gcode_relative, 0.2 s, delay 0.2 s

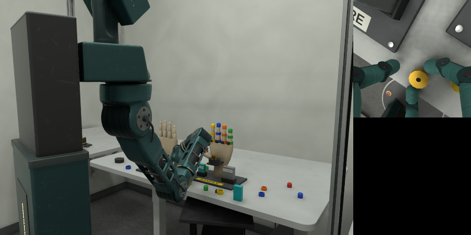R 461 299 19, -7 26 -96, 26 -93 -27, 38, tips 0 -28 152, 24 14 152, -23 14 152. Base. Camera -257 -669 459, 59 79 -14, 80 -60 0

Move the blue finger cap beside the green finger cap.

G91 G1 X0.2 Y-0.4 Z10.2 A0.0 B0.0 C0.0 S41.7
M100 (thumb) 0.0 1.0 0.1
M100 (index) -1.0 -0.3 -0.1
M100 (middle) 1.5 -0.7 0.1
